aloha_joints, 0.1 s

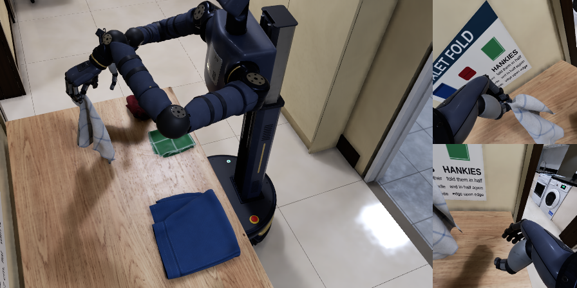R joints 37 45 -35 131 33 -81 84, 515 -141 968, 23 49 -84, 95 -31 8, 48, tips 15 15 124, 21 78 125, 4 78 125, -13 79 121, -27 81 109. L joints 102 28 -79 98 58 -94 71, 602 88 1133, 15 4 -99, -98 -10 -16, 0, tips 14 -39 124, 22 -50 125, 2 -48 125, -12 -47 121, -27 -48 109. Torso joints 655. Base. Camera 552 1165 2046, -25 -62 -74, -95 31 6
[1.788, 0.494, -1.371, 1.717, 1.021, -1.634, 1.231, 0.00, 0.014, -0.039, 0.124, 0.022, -0.050, 0.125, 0.002, -0.048, 0.125, -0.012, -0.047, 0.121, -0.027, -0.048, 0.109, 0.637, 0.790, -0.619, 2.291, 0.570, -1.417, 1.462, 0.50, 0.015, 0.015, 0.124, 0.021, 0.078, 0.125, 0.004, 0.078, 0.125, -0.013, 0.079, 0.121, -0.027, 0.081, 0.109, 0.655, 0.000, 0.000, 0.000]

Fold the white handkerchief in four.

[1.830, 0.430, -1.386, 1.644, 1.005, -1.735, 1.331, 0.00, 0.020, -0.072, 0.108, 0.018, -0.029, 0.116, 0.005, -0.039, 0.121, -0.012, -0.047, 0.122, -0.027, -0.048, 0.109, 0.638, 0.790, -0.618, 2.291, 0.571, -1.417, 1.462, 0.50, 0.015, 0.015, 0.124, 0.021, 0.078, 0.125, 0.004, 0.078, 0.125, -0.012, 0.079, 0.121, -0.028, 0.080, 0.109, 0.655, 0.000, 0.000, 0.000]
